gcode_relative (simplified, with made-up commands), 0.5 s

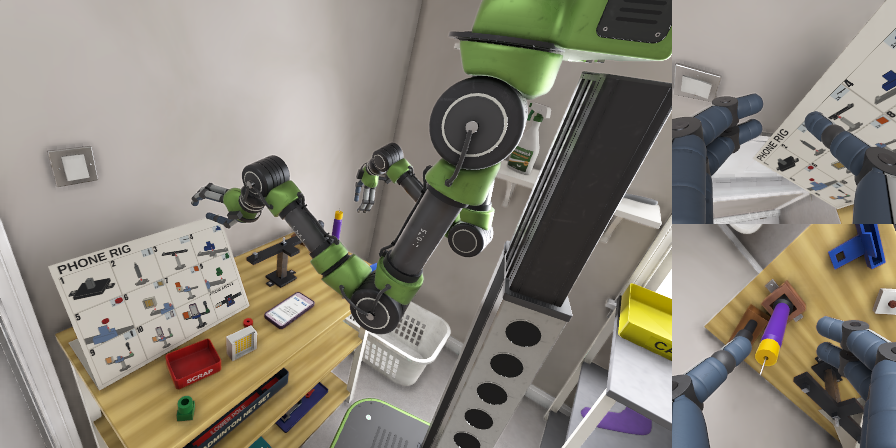R 407 -349 256, 17 -4 -99, -64 76 -14, 53, tips 0 -36 145, 12 34 146, -12 34 146. L 640 172 364, 94 1 -35, -32 -34 -88, 34, tips 0 26 145, 12 -25 146, -12 -25 146. Base. Camera 70 772 776, 31 -83 -47, -90 -41 13

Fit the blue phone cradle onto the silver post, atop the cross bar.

T1 G91 G1 X-0.3 Y-0.2 Z0.1 A0.0 B0.0 C0.0 S53.0
T2 G91 G1 X-38.3 Y-55.3 Z-20.9 A13.2 B-4.6 C-18.5 S33.8
